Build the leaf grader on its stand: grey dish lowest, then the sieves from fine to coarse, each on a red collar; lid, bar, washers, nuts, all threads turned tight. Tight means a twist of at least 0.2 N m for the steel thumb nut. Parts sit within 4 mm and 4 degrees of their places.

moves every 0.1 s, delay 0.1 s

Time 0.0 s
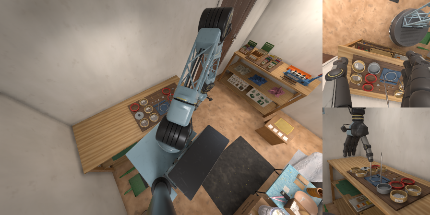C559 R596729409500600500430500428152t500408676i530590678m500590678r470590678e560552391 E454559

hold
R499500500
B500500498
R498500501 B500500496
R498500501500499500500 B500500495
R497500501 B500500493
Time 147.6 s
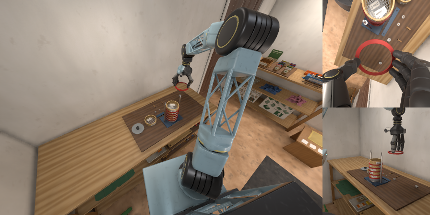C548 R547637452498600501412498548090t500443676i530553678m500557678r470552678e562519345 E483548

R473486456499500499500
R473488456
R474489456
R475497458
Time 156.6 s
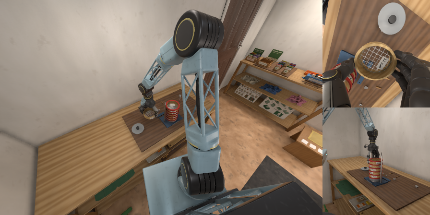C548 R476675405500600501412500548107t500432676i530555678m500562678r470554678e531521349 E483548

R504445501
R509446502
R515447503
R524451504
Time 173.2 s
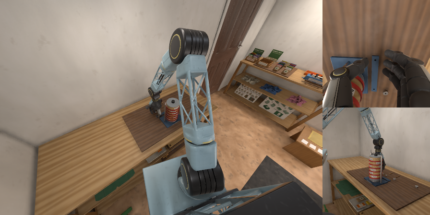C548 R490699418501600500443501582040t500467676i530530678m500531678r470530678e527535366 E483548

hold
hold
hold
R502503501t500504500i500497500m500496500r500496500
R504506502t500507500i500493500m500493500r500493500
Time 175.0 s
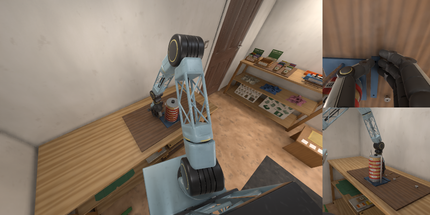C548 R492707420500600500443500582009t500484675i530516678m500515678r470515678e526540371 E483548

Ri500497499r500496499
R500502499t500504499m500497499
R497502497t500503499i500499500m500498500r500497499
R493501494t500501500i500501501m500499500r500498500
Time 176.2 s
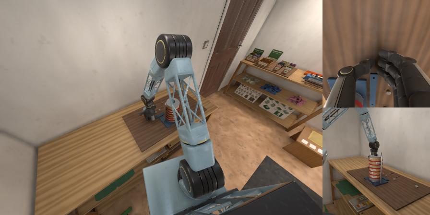C548 R475707408501600500443500582008t500484675i530515678m500515678r470514677e514538366 E483548

hold
hold
R507496504t500497500i500502500m500503500r500503500
R513493509t500494500i500506500m500506500r500506500
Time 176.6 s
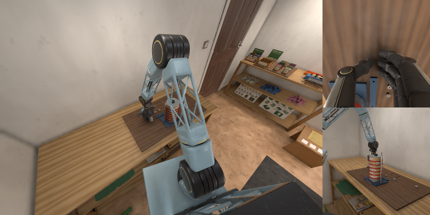C548 R473707406501600500443500582009t500483676i530516678m500515678r470515678e511538365 E483548

R520493512t500492500i500508500m500508500r500508500
R522495513t500493500
R521498513m500504500r500504500
R520500512
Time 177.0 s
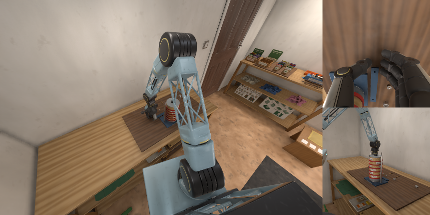C548 R481705411500600500443500582024t500475676i530523678m500523678r470523678e517536365 E483548

R518502510
R514502508
R510504506
R507507504
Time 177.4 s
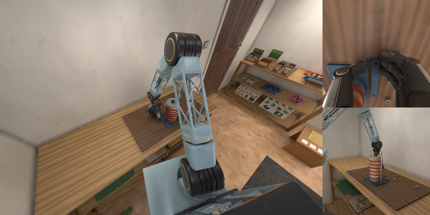C548 R488706415500600500443500582027t500474676i530524678m500524678r470524678e523537368 E483548

R505507503500501500500
R503505502
hold
hold
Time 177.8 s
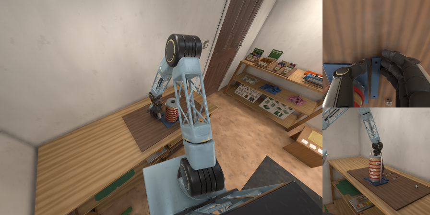C548 R490708417500600500443500582027t500474676i530524678m500524678r470524678e523539370 E483548

hold
R500501499t500503500i500496500m500497500r500497500
R500502499t500505500i500495500m500495500r500495500
hold
R500502500t500505500i500495500m500495500r500495500
Rt500501500i500500499m500499500r500499500
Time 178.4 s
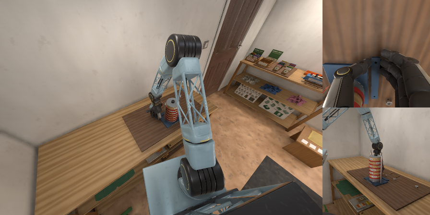C548 R490708416500600500443500582021t500476676i530520678m500520678r470521678e523539370 E483548

Rt500504498i500499499m500499499r500499499
Rt500505498m500499499r500499499
Rt500506498i500498500m500497499r500497499
hold
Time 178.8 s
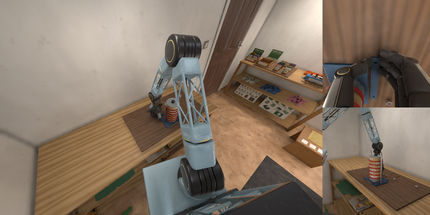C548 R490708416500600500443501582020t500477676i530518677m500520678r470520678e523539370 E483548

R497502498
R493502496
R488502493
R484502490
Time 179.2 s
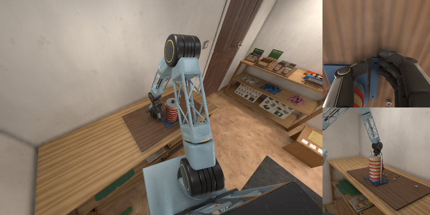C548 R489708416500600500443500582019t500478675i530517677m500520678r470519678e522539369 E483548

R480502488
R477502486
R476502485
R476502485
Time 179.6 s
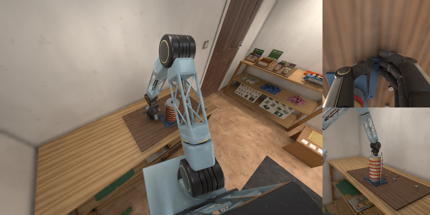C548 R481708411500600500443500582019t500478675i530517677m500520678r470519678e516538367 E483548

R477502485
R478502486
R482502489
R487502492
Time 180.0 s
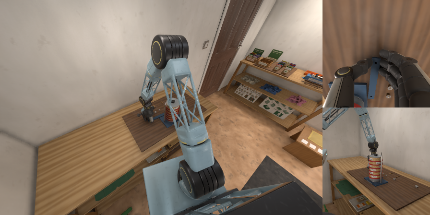C548 R472708406501600500443500582019t500478675i530517677m500520678r470519678e509538364 E483548

R493502495
hold
hold
hold
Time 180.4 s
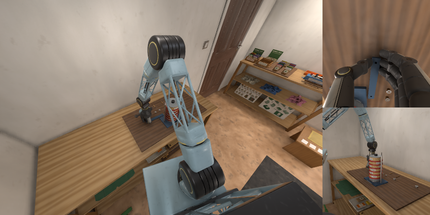C548 R468708403500600500443500582019t500478675i530517677m500520678r470518678e507538363 E483548

R500501499t500502500m500498500r500499500
Rt500499500m500499500r500500501
R500500500i500501500m500501500r500501500
R500499500
R500495500t500499500i500502500m500502500r500502500
R500489499t500498500i500502500r500502500
R500482499t500495500i500508500m500505500r500506500
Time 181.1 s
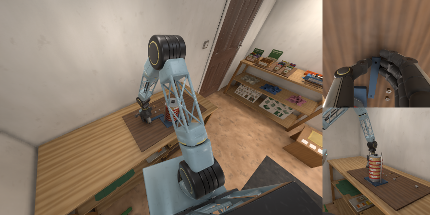C548 R468708403500600500443500582021t500477676i530517677m500521678r470519678e507537363 E483548

R500477500t500494500i500509501m500506500r500507500
R500478501
R500482500
R500491500m500501500
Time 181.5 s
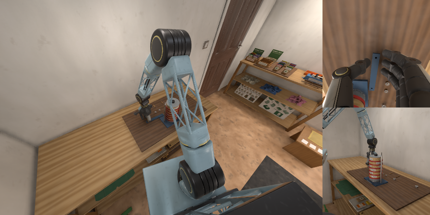C548 R468699403500600500443500582032t500472676i530526678m500527678r470526678e511532358 E483548

R500497500r500501500
hold
hold
Rt500497502i500506501m500503501r500505502
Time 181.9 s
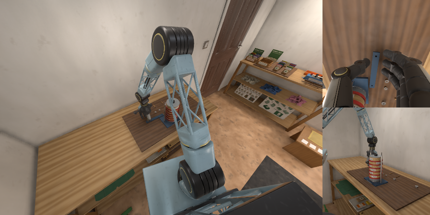C548 R468696403500600500443500582034t500471676i530527678m500528678r470527678e512531357 E483548

Rt500483505i500523504m500518504r500520504
Rt500459506i500563499m500541505r500555501
Rt500444500i500576489m500552500r500582484
Rt500451495i500567480m500546495r500568481
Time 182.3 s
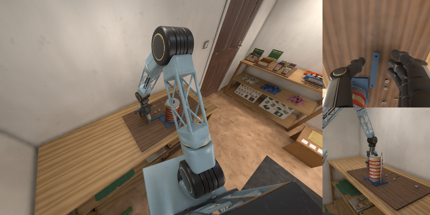C548 R468696403500600500443500582083t500448682i530566683m500554684r470562683e512531357 E483548

Rt500468493i500541478
Rt500486495i500520485r500516489
Rt500494498i500510491m500504499r500512491
hold
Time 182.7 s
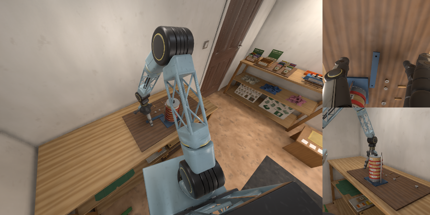C548 R468696403500600500443500582152t500409677i530617663m500590678r470617663e512531357 E483548

R501500501t500502499i500507494m500496500
R502501501t500507500m500492500
R504502502t500510500m500490500
R506503503t500510500m500490500
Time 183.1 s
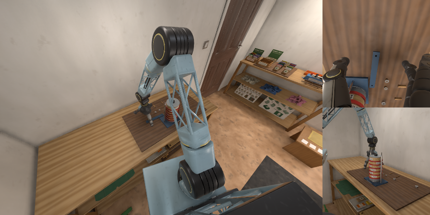C548 R468697403500600500443500582148t500413676i530623659m500584678r470624658e512531357 E483548

R508503504500501501500t500510500m500490500
R509504505501501501500t500508500m500489500
R510505506501501500500t500507499m500489499
R511506507501501500500t500506499m500489499
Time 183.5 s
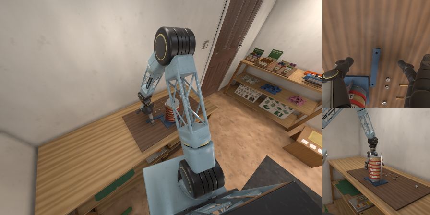C548 R472698405500600501444499583124t500424677i530624658m500571678r470624658e513531359 E483548

R513507508501502500500t500506499m500489500
R515507508t500507499m500489500
R514507508500502501500t500508500m500489501
R513507508t500509500m500488500
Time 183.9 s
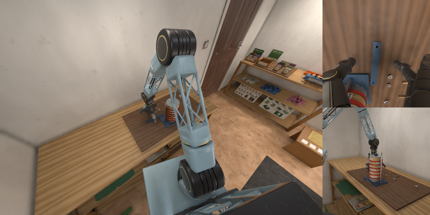C548 R478701409500600501446499584104t500431676i530624658m500558678r470624658e515533361 E483548

R513507507501501500500t500509500m500488497e509504507
R511506506501501500500t500509500m500488492e507503505
R510505505t500509500m500489488
R509504505501501500500t500509500m500490485
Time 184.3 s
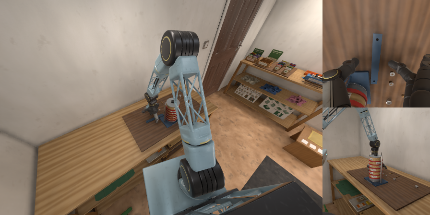C548 R483704412499600502448498585079t500440676i530624658m500542673r470624658e519535364 E483548

R507504504501501500500t500509500m500490489
R505503503t500510496m500491494
R505502503500501500500t500511491m500497498
R504501502t500512486m500497499
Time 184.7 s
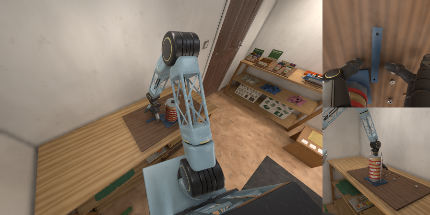C548 R485705414499600503449497586056t500451674i530624658m500531660r470624658e520536365 E483548

R502501501t500511485m500498500
Rt500510489
Rt500506498m500499500
Rt500498505i500499500m500496499r500499501
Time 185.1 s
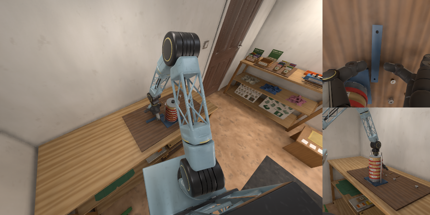C548 R486706414499600503449497586041t500464659i530624658m500529660r470624658e521536366 E483548

Rt500496501i500501499m500500501r500501499
Rt500500498m500501500
Rt500503496
R501502500t500504498m500501500
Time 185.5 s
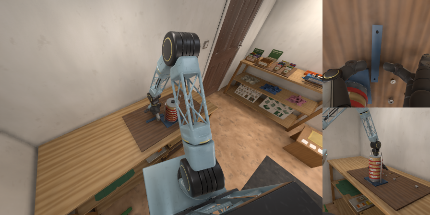C548 R486706414499600503449497586040t500465659i530622660m500528660r470623658e520536366 E483548

R501507500
R501511501m500499500
R501511501t500502500i500503497m500499500r500502498
R501510500m500499500
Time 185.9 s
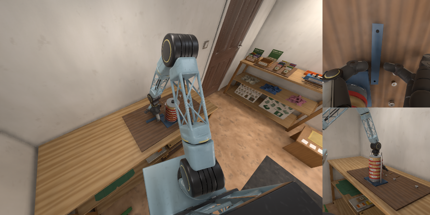C548 R487709414499600503449497586038t500467658i530623659m500528660r470623658e520538368 E483548

R500509500m500501500
R500507500m500501500
R500504500
R500502499
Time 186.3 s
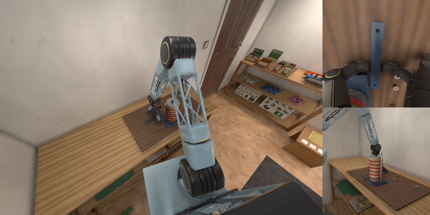C548 R487713414499600503449497586037t500469658i530622659m500529660r470623659e519540370 E483548

hold
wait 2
Rt500504500i500502498m500496500r500502498
Rt500507500m500493500
Rt500510500m500490500
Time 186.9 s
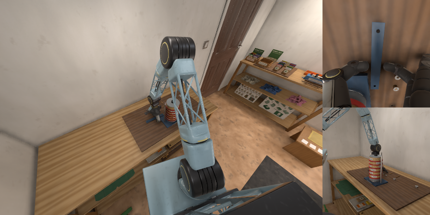C548 R487713414499600503449497586034t500470658i530622659m500527660r470622659e518541370 E483548

Rt500510500m500489500
Rt500509500m500495500
Rt500497499m500498498
Rt500498498i500501499m500495496r500500499
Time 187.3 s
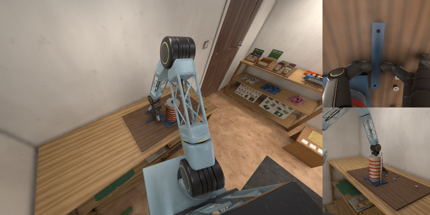C548 R487713414499600503449497586020t500478659i530621660m500521661r470622660e518541370 E483548

Rt500497498i500499501r500498501
R500497500t500502499i500498502m500493498r500498502
R501489500i500498501m500495499
R501478500i500498501m500497500r500502499
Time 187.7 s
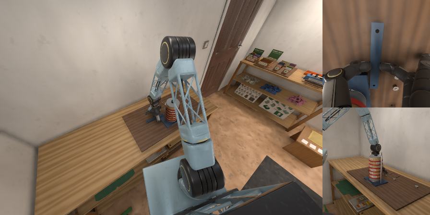C548 R487712414499600503449497586019t500475657i530619662m500517659r470616664e518540370 E483548

R500467500t500504499i500498501m500496499
R499457500t500505498i500493505m500495498r500498501
R500449500t500505498i500492506m500493498r500497502
R501445500t500506498i500492505m500492497r500494504
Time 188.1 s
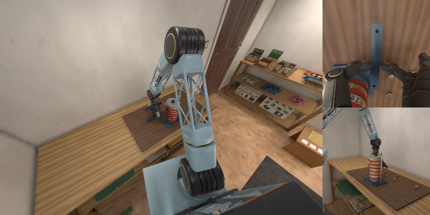C548 R487697414499600503449497586018t500476658i530615665m500518660r470616664e523532362 E483548

R500444500t500506497i500493505m500491496r500492505
R500444501t500507497i500494504m500490495r500492505
R501443500t500508496i500493504m500488494r500492505
R505444500i500495503r500492505e518479469
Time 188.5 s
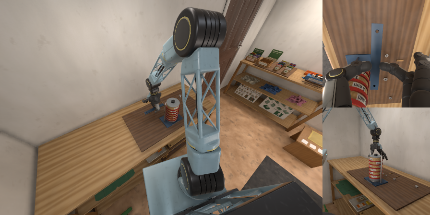C548 R487672414499600503449496586018t500477658i530606671m500518661r470608669e529520348 E483548

R509445500t500509496i500495502m500487494r500492505e518481469
R517448501499499500500i500495502r500493504e515482468
R524451500
R534457500498498500500i500495502m500487493r500497501
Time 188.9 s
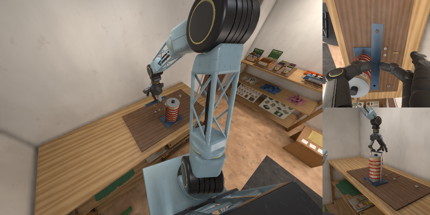C548 R492649414499600503448496586018t500477658i530599674m500518661r470600674e536511333 E483548

R544467500498498500500
R550477501498498499500t500508496r500497501
R553485500498497499500
R549495500499497499500
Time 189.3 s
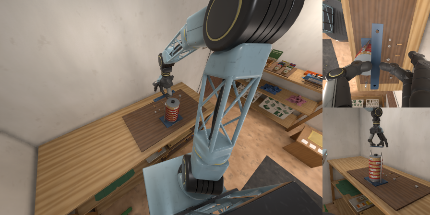C548 R511636415499600501445498584018t500477658i530595676m500518661r470596675e542506321 E483548

R540506500499498499500
R525513500
R512515501
R504510500
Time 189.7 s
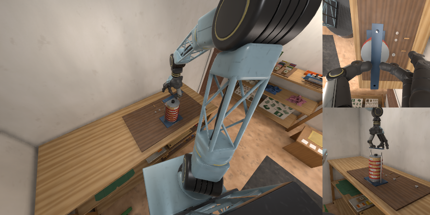C548 R526639414499600500443500582018t500477658i530595676m500518661r470596676e546505320 E483548

R501504499
R500501499
hold
hold
R500500500498499502500
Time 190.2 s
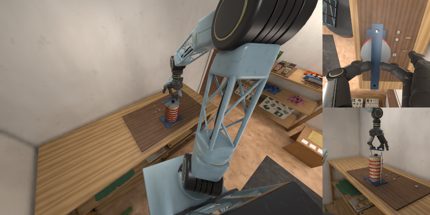C548 R527641414500600500443500582018t500477658i530595676m500518661r470596676e547506321 E483548

R500501500496499505500
R501502501497499505500
R501502501498500503500
hold
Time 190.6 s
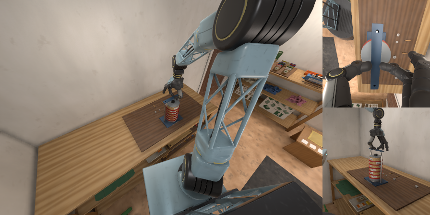C548 R527642414495600496442500582018t500477658i530595676m500518661r470596676e548507323 E483548

hold
hold
R500500499
R500502499
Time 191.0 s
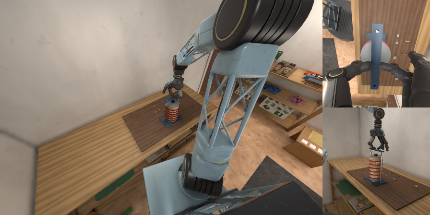C548 R526642414494600495443500582018t500477658i530595676m500518661r470596676e549507324 E483548

R501503500
R501504500
R500504500
Rm500486492r500499500
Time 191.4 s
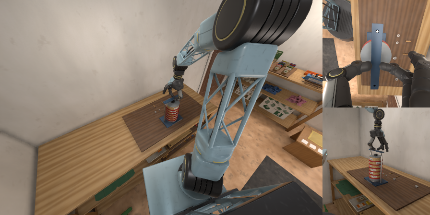C548 R527643414494600495443500582018t500477658i530595676m500518661r470596676e549507325 E483548

hold
hold
R500501500
R500503500
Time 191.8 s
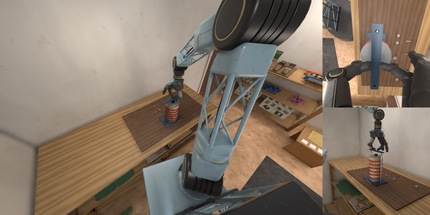C548 R527644414494600495443500582018t500477658i530595676m500518661r470594676e549507325 E483548

R500504500
R500504500
R500504499
R500504499
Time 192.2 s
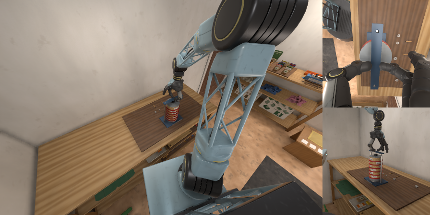C548 R527646414494600495443500582018t500477658i530595676m500518661r470594676e549508326 E483548

R500504500
R500504500501500500500
R500504500
R500504500
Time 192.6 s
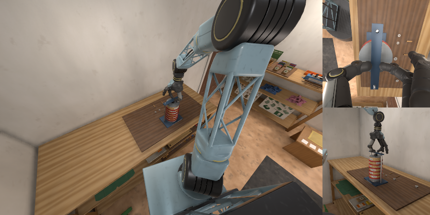C548 R527648414494600496443500582018t500477658i530595676m500518661r470594676e549508327 E483548

R500503500
hold
hold
R500500500
hold
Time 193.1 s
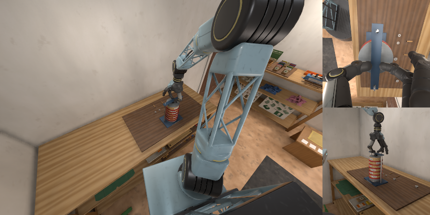C548 R527649414494600496443500582018t500477658i530595676m500518661r470594676e549508328 E483548

Rt500504498m500493496
R500499500t500500499m500500501
Rt500499500m500501500
hold
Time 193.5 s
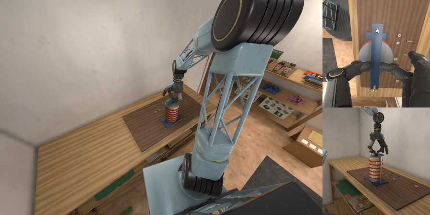C548 R527649414494600496443500582018t500477658i530595676m500518661r470594676e549508328 E483548

R500499500t500498500m500502499
Rt500496500i500513493m500505499r500513493
Rt500493499i500520489m500508499r500517491
Rt500494500r500522487
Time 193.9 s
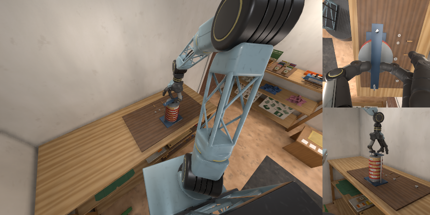C548 R527648414494600496443499582022t500475658i530597675m500520661r470597675e549508328 E483548

R499495501t500497500i500514490r500517489
R497486503i500511491r500512491
R488483511500503499500i500509493r500508494
R475487522501506498500i500506495r500505496
